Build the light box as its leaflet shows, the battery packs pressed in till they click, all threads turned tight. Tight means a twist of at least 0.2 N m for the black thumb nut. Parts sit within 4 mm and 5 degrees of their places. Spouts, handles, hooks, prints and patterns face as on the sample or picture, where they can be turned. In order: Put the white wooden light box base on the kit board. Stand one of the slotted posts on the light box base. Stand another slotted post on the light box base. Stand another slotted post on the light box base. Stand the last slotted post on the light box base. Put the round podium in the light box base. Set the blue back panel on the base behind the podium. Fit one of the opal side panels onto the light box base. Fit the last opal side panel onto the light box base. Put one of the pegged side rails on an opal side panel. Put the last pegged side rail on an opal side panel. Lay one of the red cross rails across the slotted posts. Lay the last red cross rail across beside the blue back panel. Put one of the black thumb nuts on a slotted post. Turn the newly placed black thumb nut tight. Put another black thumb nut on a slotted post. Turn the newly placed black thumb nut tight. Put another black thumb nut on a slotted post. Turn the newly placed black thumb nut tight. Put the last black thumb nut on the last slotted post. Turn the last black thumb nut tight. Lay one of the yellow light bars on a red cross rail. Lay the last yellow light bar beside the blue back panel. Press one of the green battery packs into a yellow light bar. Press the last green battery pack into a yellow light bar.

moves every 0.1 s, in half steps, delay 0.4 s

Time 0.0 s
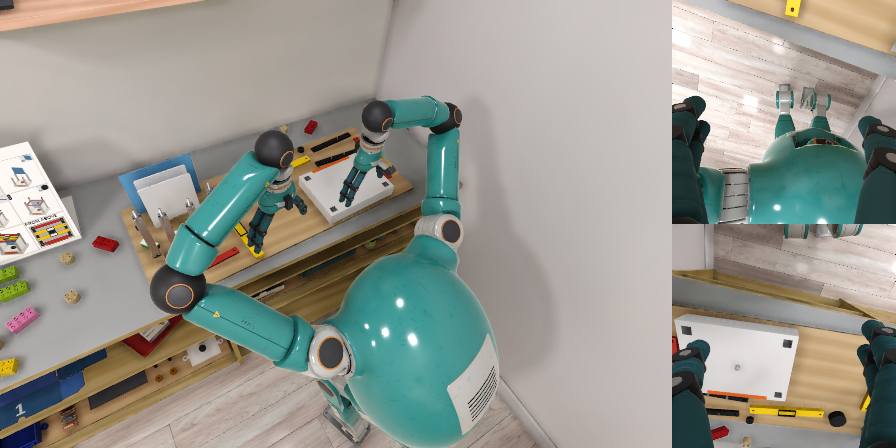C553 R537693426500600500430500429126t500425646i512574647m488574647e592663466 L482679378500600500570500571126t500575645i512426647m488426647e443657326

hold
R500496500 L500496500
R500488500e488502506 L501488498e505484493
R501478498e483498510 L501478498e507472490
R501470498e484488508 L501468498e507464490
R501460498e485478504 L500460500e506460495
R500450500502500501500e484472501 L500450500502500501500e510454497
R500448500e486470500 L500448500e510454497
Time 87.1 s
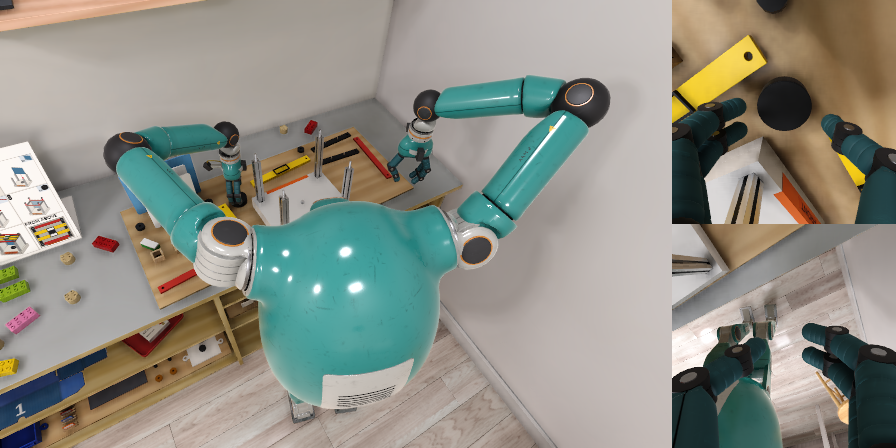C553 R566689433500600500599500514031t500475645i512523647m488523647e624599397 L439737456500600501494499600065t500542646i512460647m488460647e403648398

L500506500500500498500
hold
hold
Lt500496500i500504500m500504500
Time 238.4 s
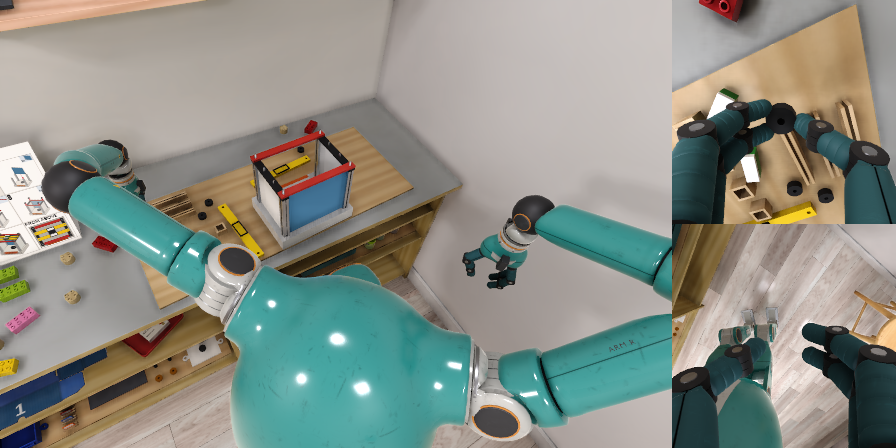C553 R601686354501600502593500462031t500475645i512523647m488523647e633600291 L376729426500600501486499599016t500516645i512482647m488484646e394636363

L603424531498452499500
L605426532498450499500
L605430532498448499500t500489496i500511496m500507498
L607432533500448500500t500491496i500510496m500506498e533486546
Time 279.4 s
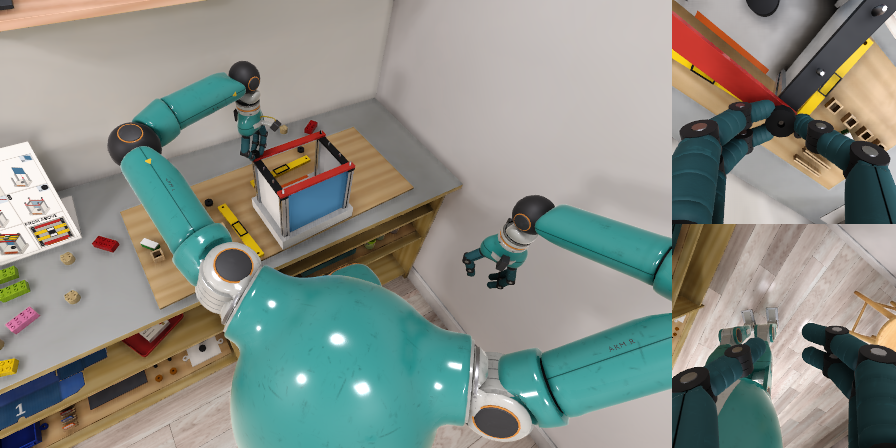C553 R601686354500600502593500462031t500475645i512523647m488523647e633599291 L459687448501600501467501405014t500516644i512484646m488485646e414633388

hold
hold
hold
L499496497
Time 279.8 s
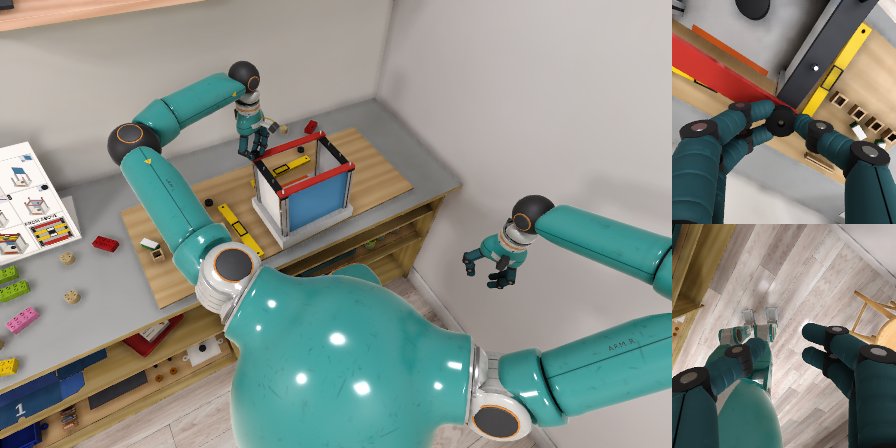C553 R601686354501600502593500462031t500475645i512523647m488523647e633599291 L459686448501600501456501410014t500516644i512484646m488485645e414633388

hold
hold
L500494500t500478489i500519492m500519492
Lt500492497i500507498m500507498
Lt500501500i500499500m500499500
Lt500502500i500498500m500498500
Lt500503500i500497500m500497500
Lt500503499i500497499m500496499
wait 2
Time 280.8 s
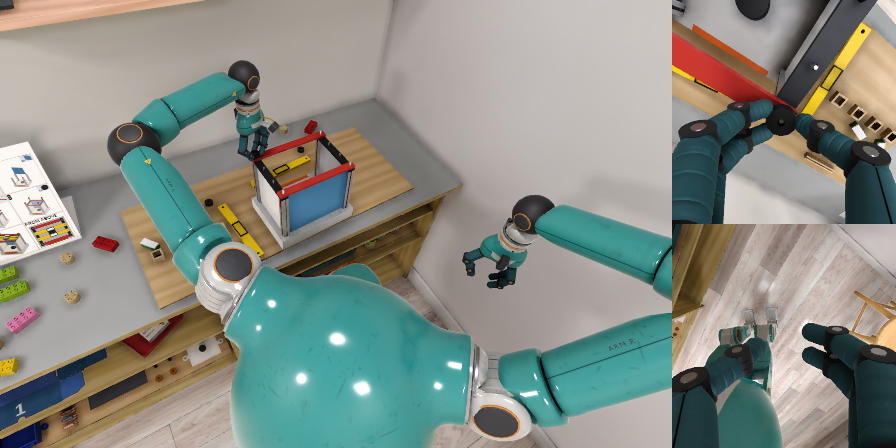C553 R601686354501600503593500462031t500475645i512523647m488523647e633599291 L459686448501600501455501410018t500518645i512482647m488483646e414633388

L500482500t500506500i500494500m500494500
L498464499500498500500t500515502i500485501m500485501
L495468497500484500500t500516502i500485501m500485501
L489484495500468500500
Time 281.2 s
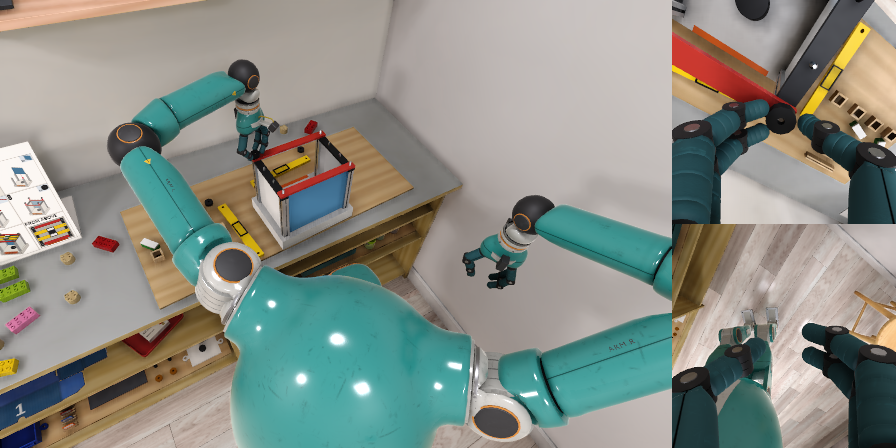C553 R601686354500600502593500462031t500475645i512523647m488523647e633599291 L459686448501600501455501411024t500520644i512479646m488480646e414633388

L483504494500452500500t500506500m500494500
L477518493500442500500
L472528493500436500500
L470528492500434500500
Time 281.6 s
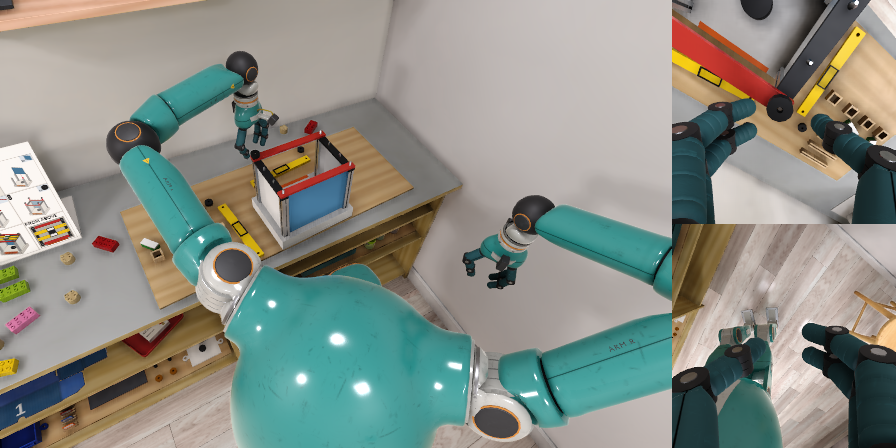C553 R601686354500600502593500462031t500475645i512523647m488523647e633599291 L458680448501600500462501407051t500534646i512466647m488467646e414631388

L472530493498434499500
L470530492498434499500e484500483
L470532492500436500500e485494481
L470530492500436500500e483500480
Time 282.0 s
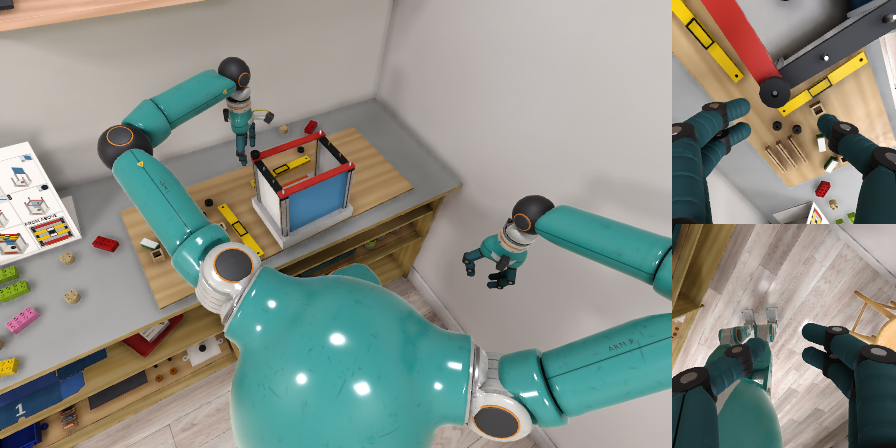C553 R601686354500600502593500462031t500475645i512523647m488523647e633599291 L453684446500600501504501400058t500538645i512463647m488463646e411632385

L470530492500434500500e484504483
L470532494500434500500
L470534492500436500500
L470532492500436500500
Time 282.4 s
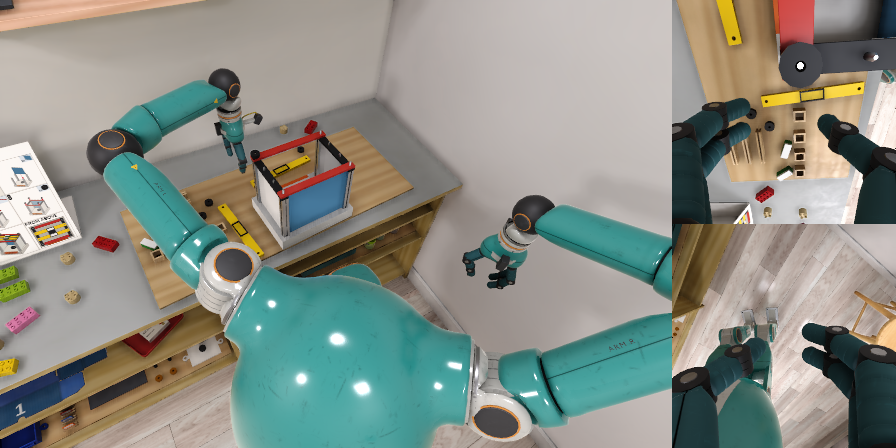C553 R601686354500600502593501462031t500475645i512523647m488523647e633599291 L446691445500600500550500414058t500538645i512463647m488463646e408632381

L470532492500434500500
L472532493500434500500
L470534492500434500500
L472534493500434500500
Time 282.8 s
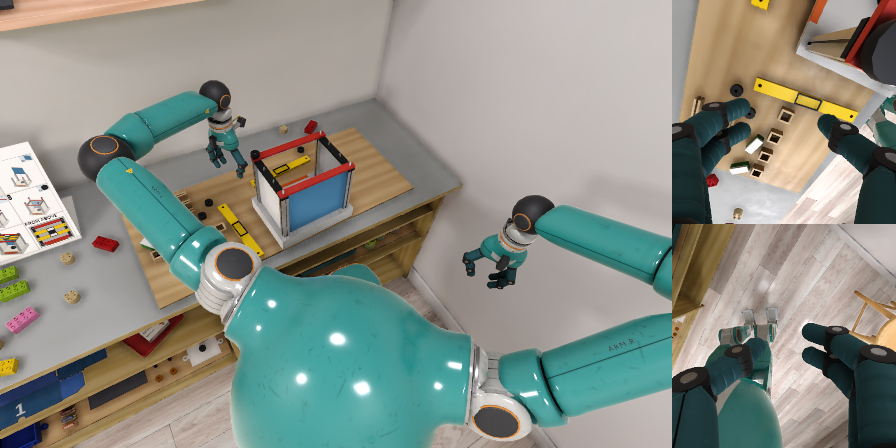C553 R601686354501600502592500462031t500475645i512523647m488523647e633599291 L440698443500600500585500447058t500538645i512463647m488463646e404633378

L472534493498436499500
L472532493500436500500
L472532493500434500500
L474532494500434500500
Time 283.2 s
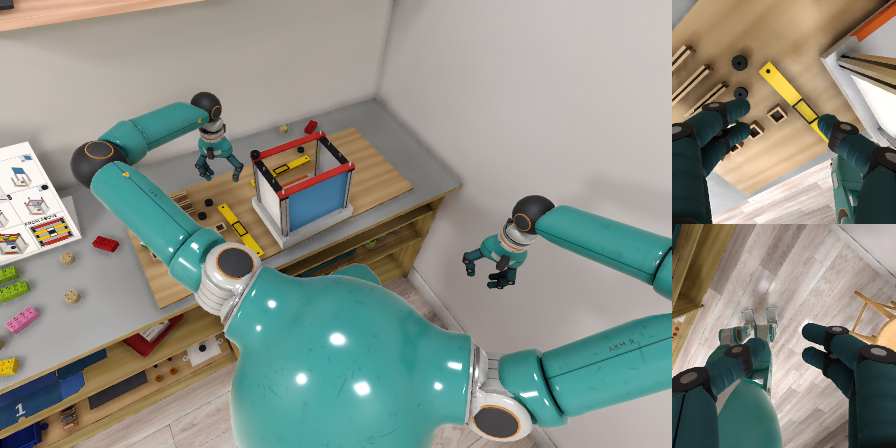C553 R601686354500600502593501462031t500475645i512523647m488523647e633599291 L434705442500600500600500493058t500538645i512463647m488463646e402634375

L474534494500436500500
L474534494500436500500
L474532494500434500500
L477530493500434500500e497500496
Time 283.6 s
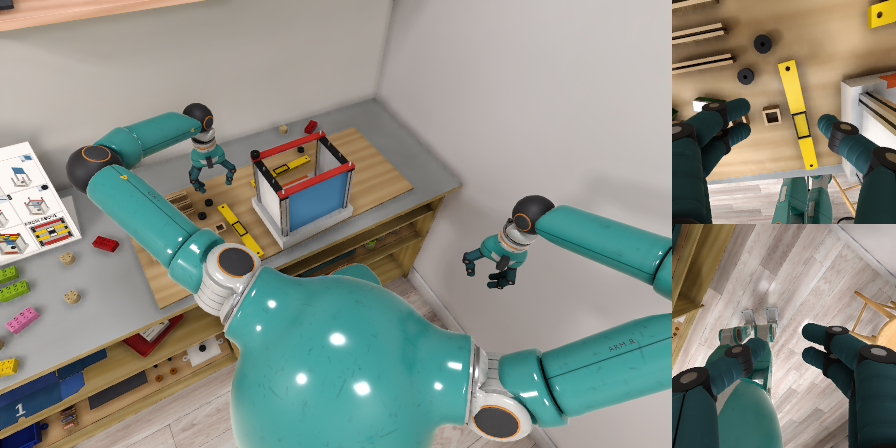C553 R601686354500600502593500462031t500475645i512523647m488523647e633599291 L428712440500600500591500541058t500538645i512463647m488463646e400635373

L477530493500434500500e500498500
L478530496500434500500
L478530496500436500500
L479530494500436500500
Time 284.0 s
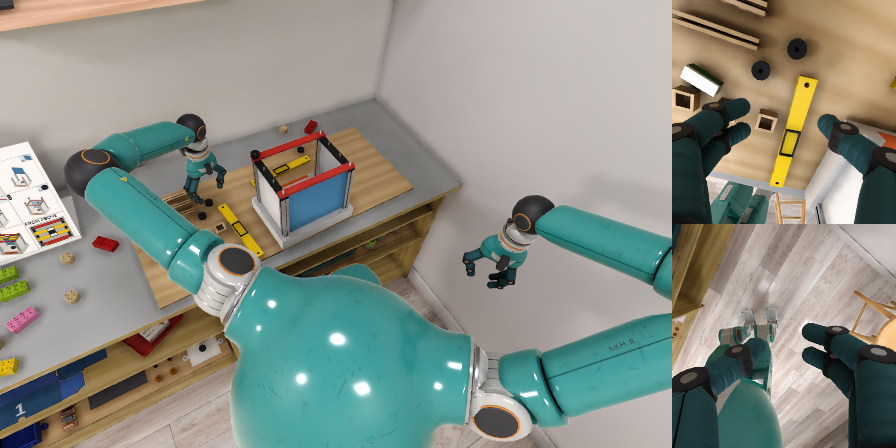C553 R601686354501600502593500462031t500475645i512523647m488523647e633599291 L423719439500600500562500578058t500538645i512463647m488463646e399636372

L480530495500434500500
L482528496499434502500
L484526496499438502500
L486522497500442500500
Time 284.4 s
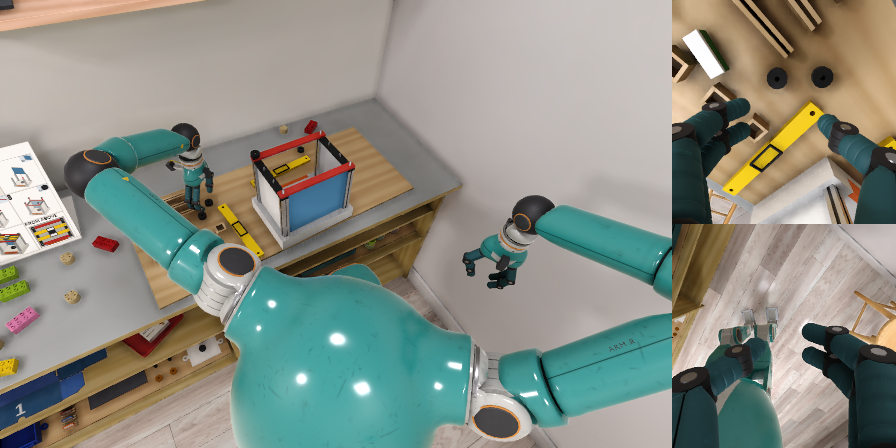C553 R601686354501600502593500462031t500475645i512523647m488523647e633599291 L418726438500600500519500598058t500538645i512463647m488463646e399637372

L488516496500450500500
L492512498500460500500
L496508500500472500500
L497504501500482500500
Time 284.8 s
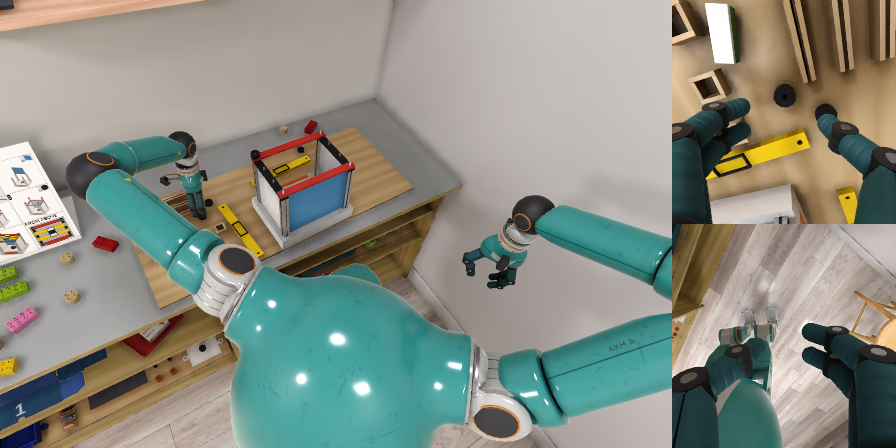C553 R601686354501600502593500462031t500475645i512523647m488523647e633599291 L414731437500600500477500597058t500538645i512463647m488463646e399638372

L499502502500490500500
hold
hold
hold
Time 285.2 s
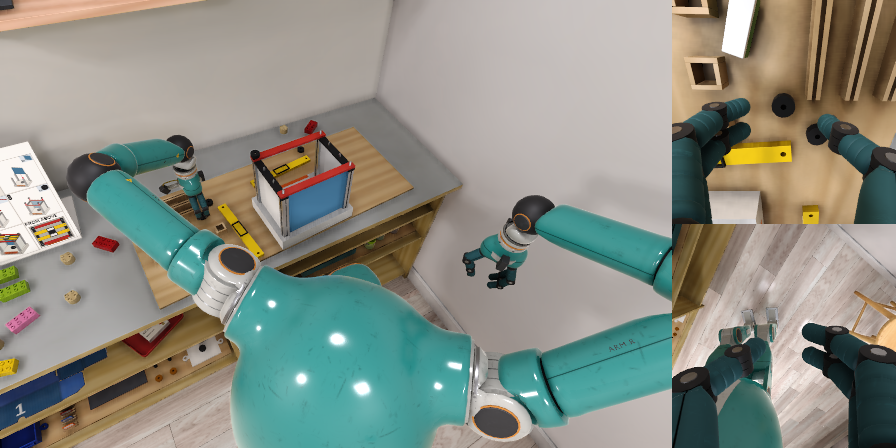C553 R601686354501600502593500462031t500475645i512523647m488523647e633599291 L412734437500600500447500585058t500538645i512463647m488463646e399639373

L502514501t500495500i500505500m500508500
L506530501m500510500
L506536501t500495500i500505500m500505500
L504532502t500495500i500506500m500505500
L500528500t500495500
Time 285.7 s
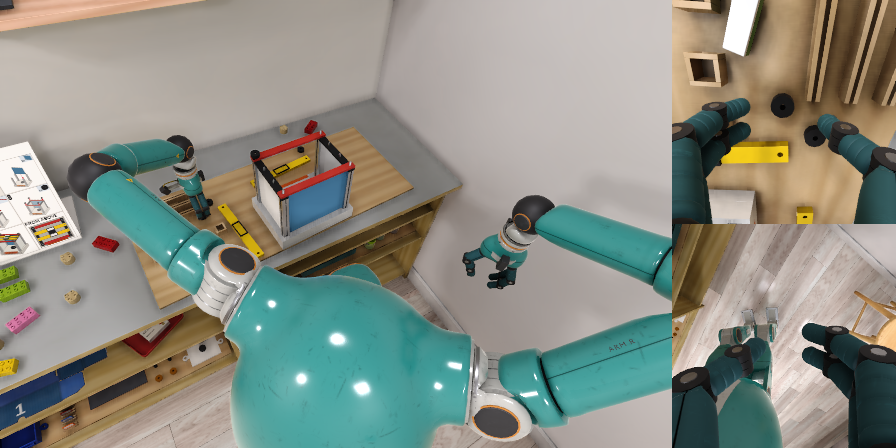C553 R601686354501600502593500462031t500475645i512523647m488523647e633599291 L412734437500600500445500583058t500538645i512463647m488463646e399640373

L500524500t500496499i500504499m500504500
L500514500t500483495i500513496m500513497
Lt500494499i500505499m500504499
Lt500502501i500499501m500498501
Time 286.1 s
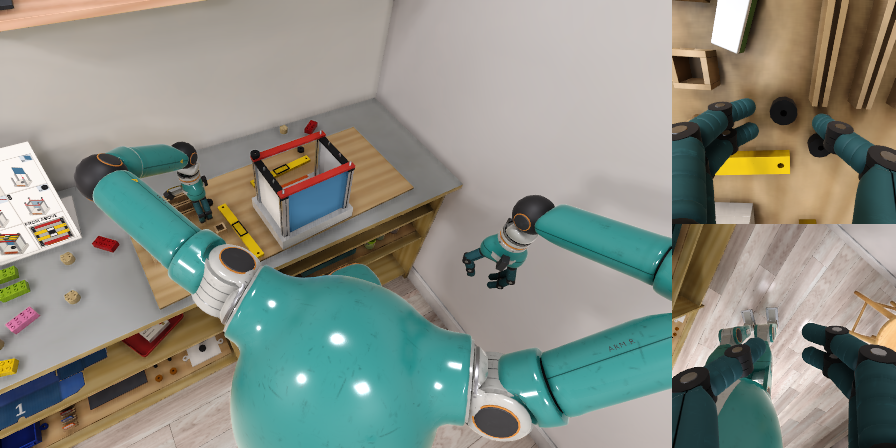C553 R601686354501600502593500462031t500475645i512523647m488523647e633599291 L413741437500600500445500583046t500533645i512468647m488470646e400642376

hold
Lt500499502i500502501m500502501
Lt500492500i500508500m500508500
Lt500496499i500504499m500504499
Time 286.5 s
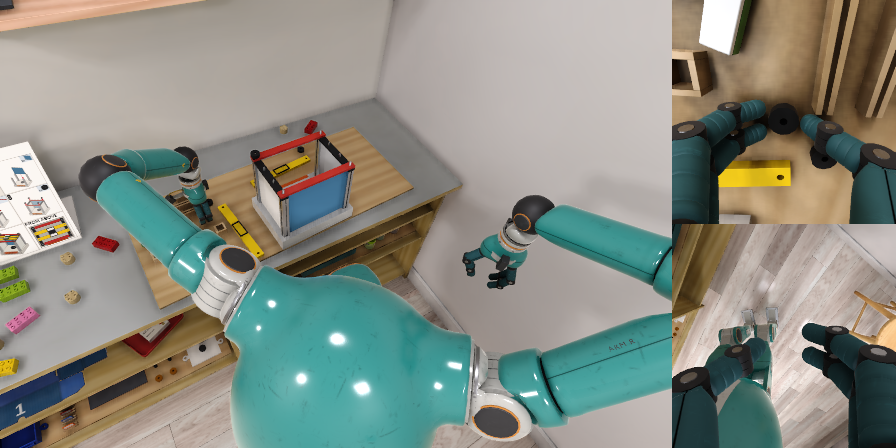C553 R601686354501600502593500462031t500475645i512523647m488523647e633599291 L413744437500600500445500583025t500521643i512478645m488479645e400644377

Lt500498500i500503500m500502500
Lt500496500i500505500m500505500
Lt500497501i500504501m500504501
Lt500496500i500505500m500505500
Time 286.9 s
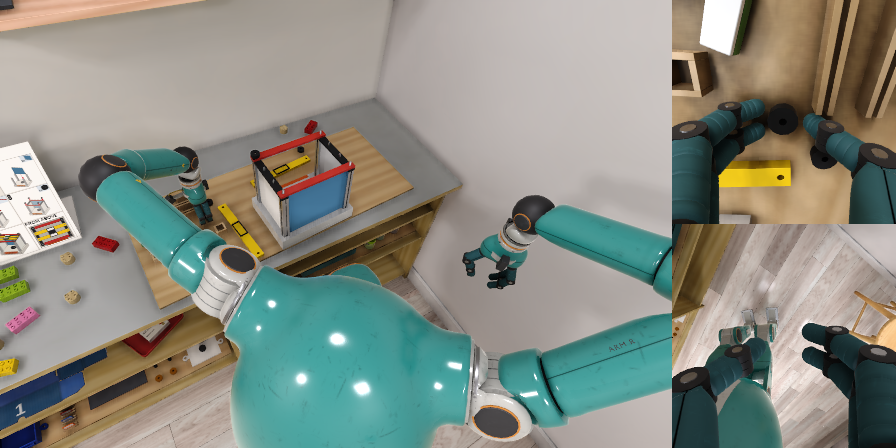C553 R601686354501600502593500462031t500475645i512523647m488523647e633599291 L413744437500600500445500583029t500524646i512477647m488478647e400644377

Lt500497499i500503499m500502499
Lt500491496i500507497m500506497
Lt500485494i500511495m500509496
Li500512495m500510496
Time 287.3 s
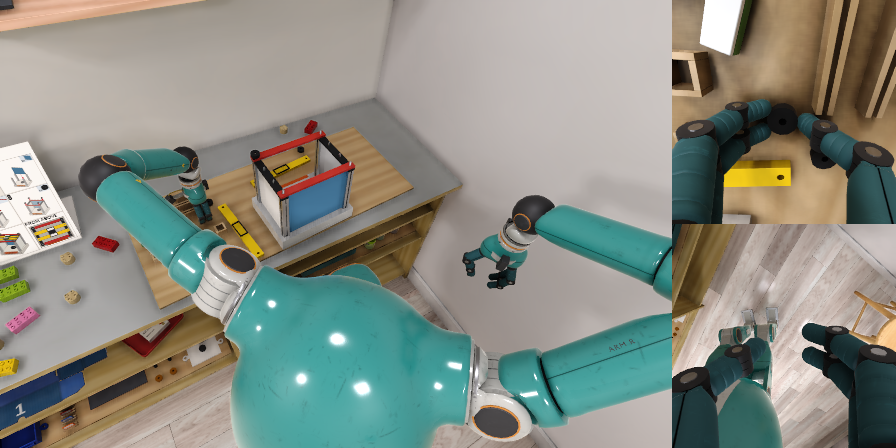C553 R601686354501600502593500462031t500475645i512523647m488523647e633599291 L413744437500600500445500583021t500520645i512482647m488482647e400644377

Lt500485494i500513495
Lm500510497
hold
hold
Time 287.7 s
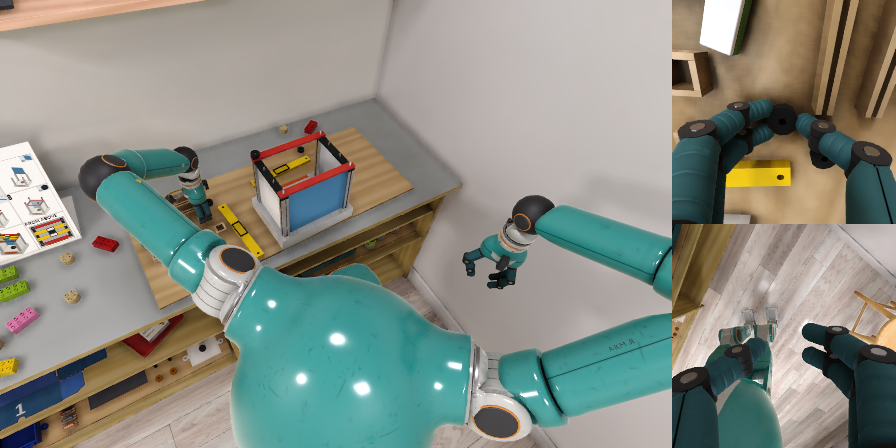C553 R601686354501600502593500462031t500475645i512523647m488523647e633599291 L413744437500600500445500583017t500518645i512483646m488484646e400644377

hold
hold
L500502500
hold
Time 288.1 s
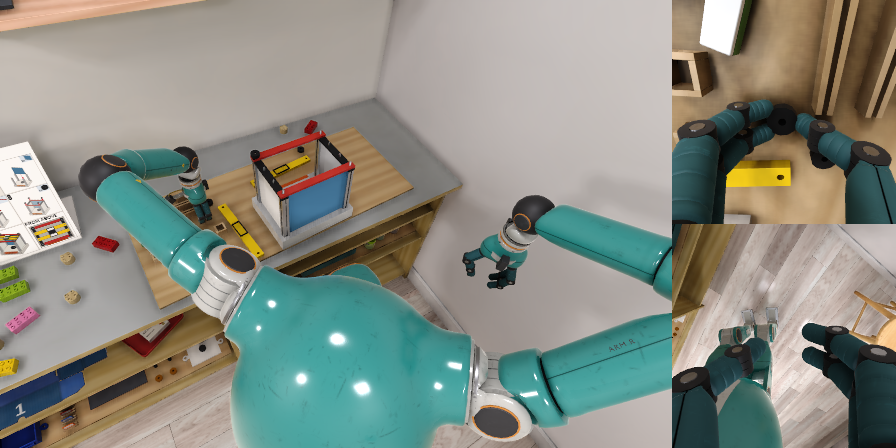C553 R601686354501600502593500462031t500475645i512523647m488523647e633599291 L413744437500600500445500583017t500517645i512483646m488485646e400644377

hold
hold
L500478500
L503452499
L513426495
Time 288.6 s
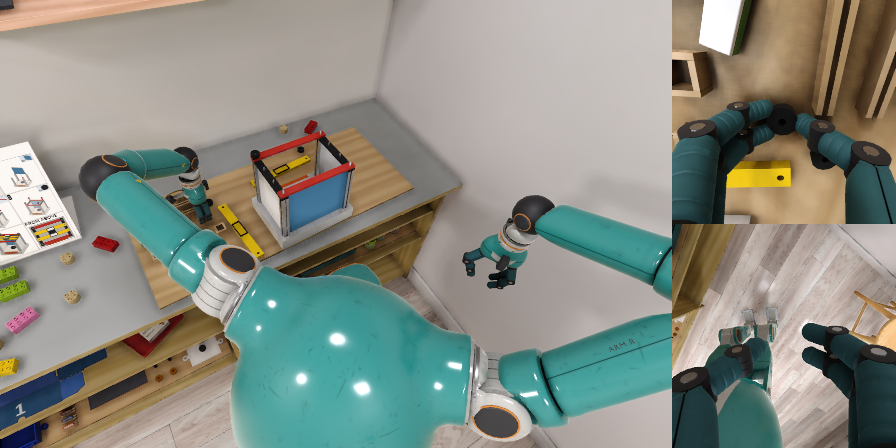C553 R601686354501600503593500462031t500475645i512523647m488523647e633599291 L413744437500600500445500583017t500517645i512483646m488485646e401644377

L528410489
L542396487500496500500
L554390486500494500500
L566390488500492500500
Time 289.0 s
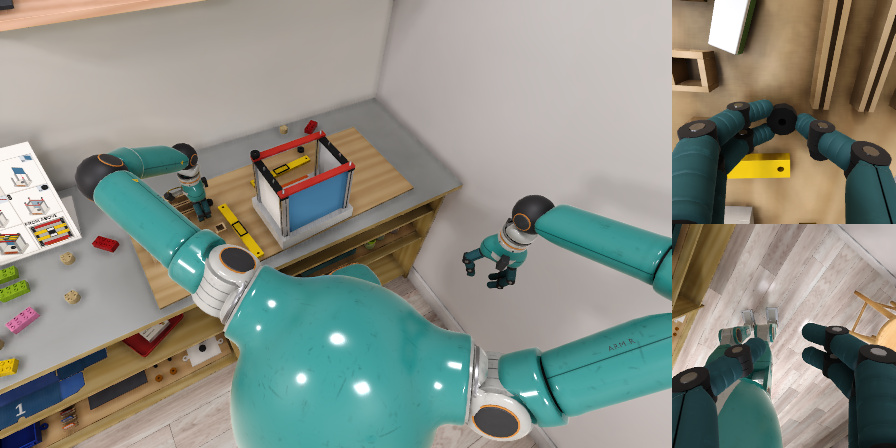C553 R601686354501600502592500462031t500475645i512523647m488523647e633599291 L413741437500600500445500583017t500517645i512483646m488485646e400642375

L576394491500490500500
L583400494498488499500
L590408498498486499500e522482529
L597416502500484500500
